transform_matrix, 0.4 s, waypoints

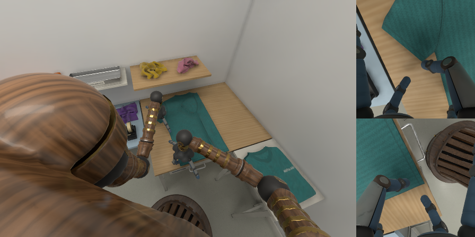R 376 204 851, 1 0 -100, -95 32 0, 44, tips 0 -32 179, 146 0 158, 0 32 179, -146 0 158. L 530 548 852, 5 16 -99, 98 -19 1, 43, tips 0 31 179, 146 0 158, 0 -32 179, -146 0 158. Base. Head 35 52. Camera 97 46 1698, 50 35 -79, 57 -82 0
right matrix: -0.319 -0.948 0.005 0.376 -0.948 0.319 0.000 0.204 -0.001 -0.005 -1.000 0.851; gripper: 0.044; thumb: 0.000 -0.032 0.179; index: 0.146 0.000 0.158; middle: 0.000 0.032 0.179; ring: -0.146 0.000 0.158
left matrix: 0.190 0.981 0.045 0.530 0.968 -0.195 0.157 0.548 0.162 0.014 -0.987 0.852; gripper: 0.043; thumb: 0.000 0.031 0.179; index: 0.146 0.000 0.158; middle: 0.000 -0.032 0.179; ring: -0.146 0.000 0.158
base: 0.000 0.000 0.000
head: 0.610 0.909

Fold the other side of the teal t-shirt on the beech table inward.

right matrix: -0.310 -0.951 0.004 0.375 -0.951 0.310 -0.001 0.208 0.000 -0.004 -1.000 0.816; thumb: 0.000 -0.031 0.179; index: 0.146 0.000 0.157; middle: 0.000 0.031 0.179
left matrix: 0.140 0.990 0.022 0.566 0.981 -0.142 0.134 0.562 0.136 0.003 -0.991 0.815; middle: 0.000 -0.031 0.179
